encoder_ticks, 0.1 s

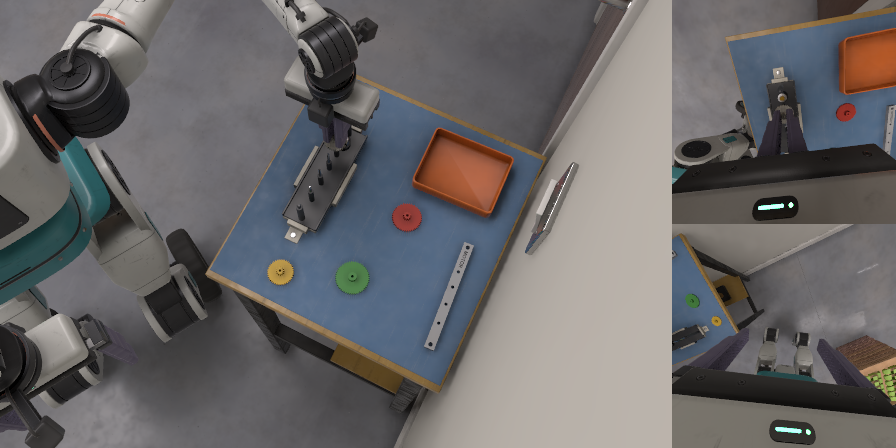R joints 125 1 -89 79 -56 98 -99, 367 62 1100, 0 0 -100, 0 -100 0, 128. L joints 95 128 -88 125 91 -96 -62, 176 531 888, 0 0 -100, 86 51 0, 10. Torso joints 304. Base. Camera 616 292 1950, -28 14 -95, 53 85 -3
3472,2062,1036,2950,1416,3160,919,128,3124,3500,1045,3474,3081,957,1346,10,304,0,0,2048

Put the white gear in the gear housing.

3472,2062,1036,2950,1416,3160,919,128,3122,3501,1037,3475,3076,966,1346,0,304,0,0,2048
